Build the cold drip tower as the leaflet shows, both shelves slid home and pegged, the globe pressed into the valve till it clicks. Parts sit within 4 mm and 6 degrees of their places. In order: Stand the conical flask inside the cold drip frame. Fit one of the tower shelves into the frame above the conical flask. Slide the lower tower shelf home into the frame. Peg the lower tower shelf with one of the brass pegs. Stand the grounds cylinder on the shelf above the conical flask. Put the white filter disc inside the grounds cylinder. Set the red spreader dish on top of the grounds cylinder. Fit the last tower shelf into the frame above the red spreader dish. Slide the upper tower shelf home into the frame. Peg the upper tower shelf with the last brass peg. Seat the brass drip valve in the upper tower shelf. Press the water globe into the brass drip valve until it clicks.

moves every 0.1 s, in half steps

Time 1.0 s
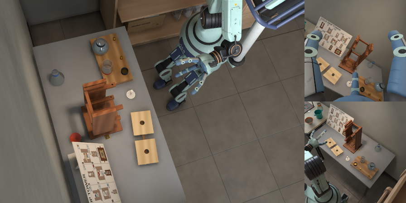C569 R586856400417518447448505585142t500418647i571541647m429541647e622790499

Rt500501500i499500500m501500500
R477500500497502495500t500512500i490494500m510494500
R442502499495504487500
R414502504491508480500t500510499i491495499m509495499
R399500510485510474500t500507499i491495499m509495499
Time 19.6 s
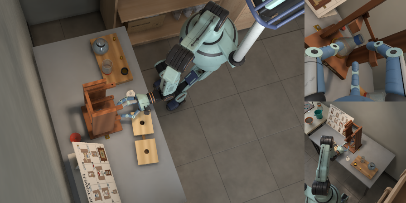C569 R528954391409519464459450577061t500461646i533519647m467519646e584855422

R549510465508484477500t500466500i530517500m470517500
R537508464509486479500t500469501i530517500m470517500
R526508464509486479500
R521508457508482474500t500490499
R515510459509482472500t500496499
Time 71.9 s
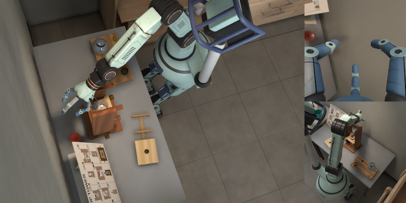C569 R466889369440563450420447529077t500454647i540523647m460524647e558800447

R485520490506494490500
R483524487507492489500
R473538486507484484500
R464552486506478478500
R461560485505474476500
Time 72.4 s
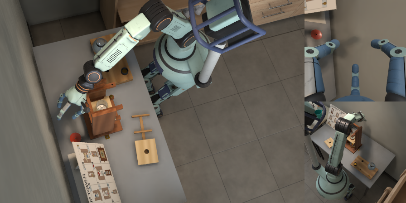C569 R460898365457574448410458516077t500454647i540523647m460524647e547807442

R467564487504472479500
R478566490499472482500
R486568492495470484500
R493568492494470485500
R499572494493470483500
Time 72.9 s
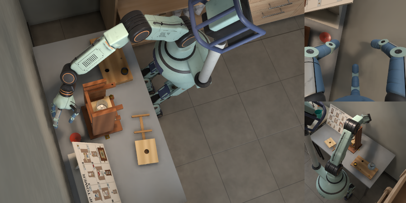C569 R455917362486578440404475490077t500454647i540523647m460524647e529824437

R503574498489468485500
R505574501487468489500
R506574506485470490500
R508576509482472489500
R506576515479474491500
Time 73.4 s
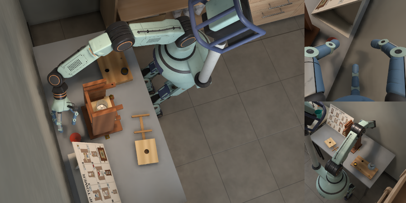C569 R457937363514570430408483465077t500454647i540523647m460524647e515845437

R505574520475474496500
R502572524472478500500
R502572527470480501500
R503564526471482503500
R504564528470484504500
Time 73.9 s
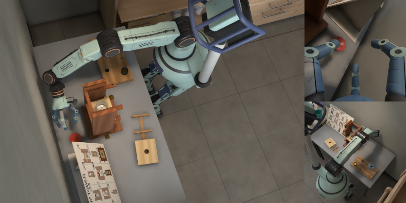C569 R459956369530550419417472452077t500454647i540523647m460524647e505871442

R502558524469482506500
R501548522472482507500
R504538519476484507500
R504526514481488507500
R502516508
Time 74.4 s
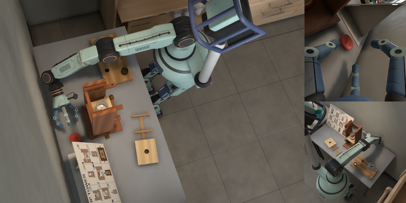C569 R460967374541531414427455449077t500454647i540523647m460524647e504899447

hold
R499500498500500500500
hold
R502500499
hold
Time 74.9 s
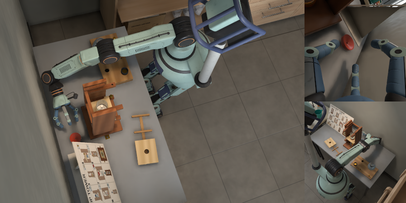C569 R460968374541531414428454449077t500454647i540523647m460524647e505901447

hold
R510510478
R521520457
R525526448
R525526451
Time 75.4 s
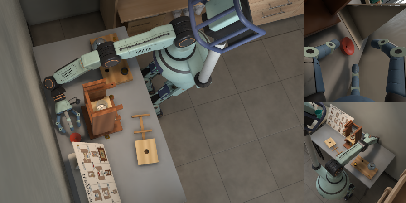C569 R464972367541531414428454449077t500454647i540523647m460524647e506903443

R521522457498500501500
R517516465
R515514470500500500500
R513512474
R506508483
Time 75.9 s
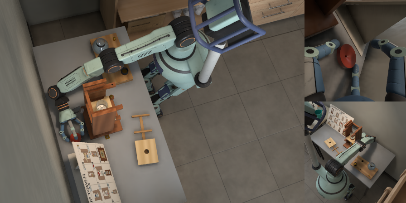C569 R469976357542530414428453449077t500454647i540523647m460524647e509908438

R501502495
R500500500
Rt500506500i495497500m505497500
Rt500512500i490494500m510494500
Rt500512500i490494500m510493500
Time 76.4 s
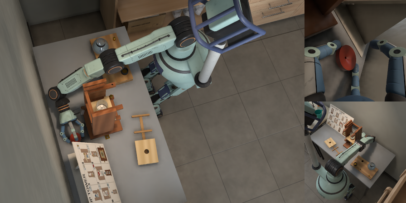C569 R469977356541530414428453449067t500459647i536521647m464521647e510908437

Rt500502499i497498499m503498499
Rt500503498i496498498m507494497
Rt500507497i493496497m511491496
Rm509492497
Rt500511498i493496498m510490497
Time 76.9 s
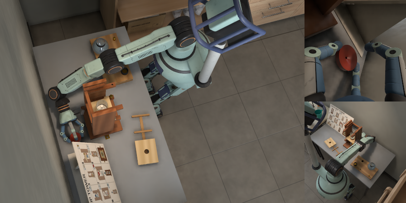C569 R469977356541530414428453449057t500461646i526515644m468522646e510908437

hold
Ri498499500m509489498
hold
R500496500
R497472499502502499500m509487497
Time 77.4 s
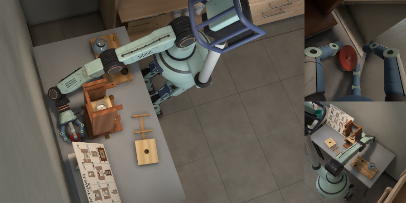C569 R469976356541530414428453449053t500462646i523513644m468522647e510908437

R494446497503504498500
R484426493511510496500
R476418491519516493500
R473412490522520494500
R476406491522524494500m508487497
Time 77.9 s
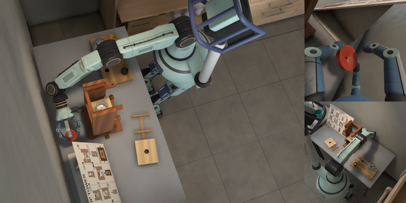C569 R463954354530541414419464454053t500462646i522513644m467522647e508871435

R480402493522526494500
R484400496520526495500
R487402501519526496500
R486406504517528497500
R485408506514530501500
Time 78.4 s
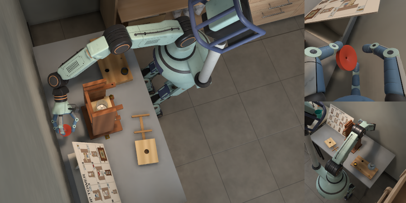C569 R458931354512554417408474470054t500462646i522513644m467522647e515846436

R486412508513530502500
R487418510511530503500
R487422514510532506500
R489426518508532507500
R492428518508532507500m508486497
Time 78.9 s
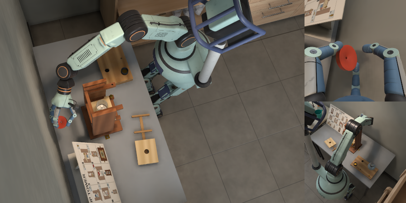C569 R454908358485562423404472496054t500462646i522513644m467521647e529823440

R493432520508532507500
R496438521508532507500
R499442522507532508500
R500448523505532509500
R501452525503532510500
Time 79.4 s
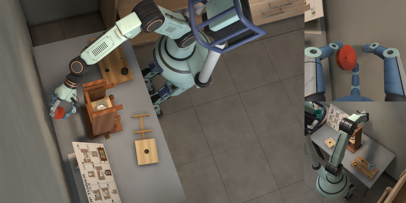C569 R452892364459565436409465523054t500461646i522513644m466521647e543809444

R503456529504532511500
R506460534503532512500
R508464537499530514500
R507474535498524513500
R508484530499516510500
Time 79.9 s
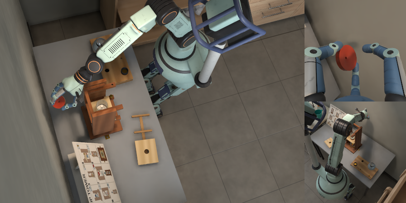C569 R453881374436559451424455546054t500461646i522513644m466521647e555801448

R506486526496514509500
R507486533494514513500
R510482550491516517500
R514476564488520519500
R514474575485522522500
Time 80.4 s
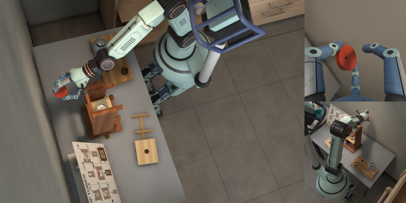C569 R455875386422547459438449560054t500461646i522513644m466521647e563796453

R513472583484520523500
R515470586483516522500
R518470587482514520500
R516474579483512519500
R511480563486510515500
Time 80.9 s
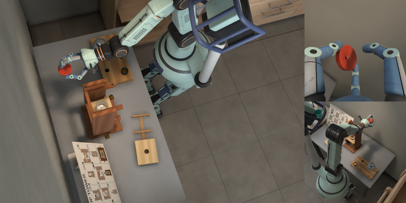C569 R459866409409523466459450576054t500461646i522513644m466521647e572792461

R506490534
R501498509499502503500
hold
hold
B499500500
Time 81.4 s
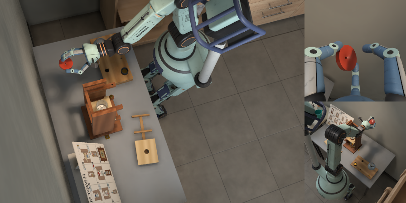C569 R460865413407518467463451579054t500461646i522513644m466521647e573792462

B493503500
B484507500
R506498499 B473511500
B463515500
B455519500
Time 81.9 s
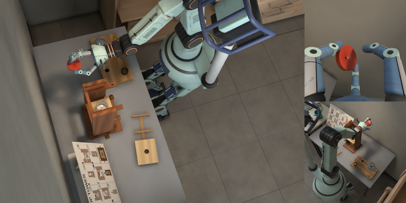C569 R471865412407518467463451579054t500461646i522513644m466521647e585792462

B449521501
B443524501
B440525500
B441525500
B442524500
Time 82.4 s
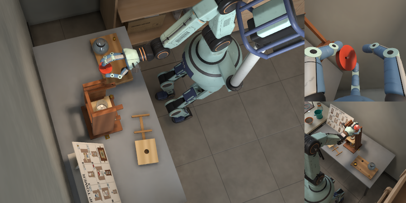C569 R506865410407518467463451579054t500461646i522513644m466521647e619792459

B445523500
B450521500
B457518501
B465514500
B474510500
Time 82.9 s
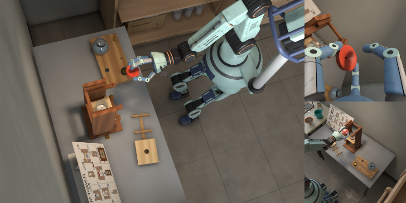C569 R534865408407518467463451579054t500461646i522513644m466521647e647792458

B485506500
hold
hold
hold
hold
